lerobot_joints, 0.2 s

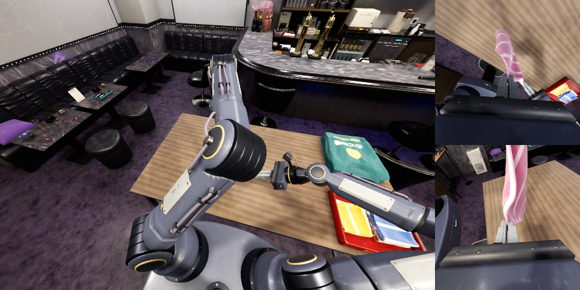R joints 61 52 70 123 -23 30 -61, 392 -76 251, 11 82 -56, 98 -20 -10, 3. L joints -59 58 -88 71 43 104 15, 474 91 416, -15 -11 -98, 50 -87 2, 3. Torso joints 592. Base. Camera 48 17 822, 63 16 -76, 25 -97 0
{"right_j1.pos": 61.4, "right_j2.pos": 51.7, "right_j3.pos": 69.8, "right_j4.pos": 123.0, "right_j5.pos": -23.5, "right_j6.pos": 30.5, "right_j7.pos": -61.1, "right_grip.pos": 2, "left_j1.pos": -59.4, "left_j2.pos": 57.7, "left_j3.pos": -88.4, "left_j4.pos": 71.0, "left_j5.pos": 43.0, "left_j6.pos": 103.6, "left_j7.pos": 14.8, "left_grip.pos": 2, "t1.pos": 591.8, "forward.pos": 0.0, "left.pos": 0.0, "turn_left.pos": 0.0}

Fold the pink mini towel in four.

{"right_j1.pos": 61.4, "right_j2.pos": 42.1, "right_j3.pos": 71.9, "right_j4.pos": 123.8, "right_j5.pos": -21.1, "right_j6.pos": 33.2, "right_j7.pos": -55.6, "right_grip.pos": 0, "left_j1.pos": -57.2, "left_j2.pos": 57.4, "left_j3.pos": -86.5, "left_j4.pos": 72.0, "left_j5.pos": 43.4, "left_j6.pos": 102.7, "left_j7.pos": 20.1, "left_grip.pos": 0, "t1.pos": 591.4, "forward.pos": 0.0, "left.pos": 0.0, "turn_left.pos": 0.0}
